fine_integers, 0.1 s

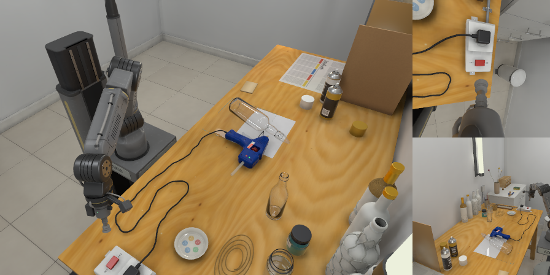R 404 -417 160, 23 -27 -94, 30 -89 33, 40. Base. Camera 868 -623 902, -40 62 -67, 84 54 0
40396,-41684,15953,27773,4861,2562,4000,0,0,0

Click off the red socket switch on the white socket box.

40450,-41769,15452,27772,4862,2561,4000,0,-29,0
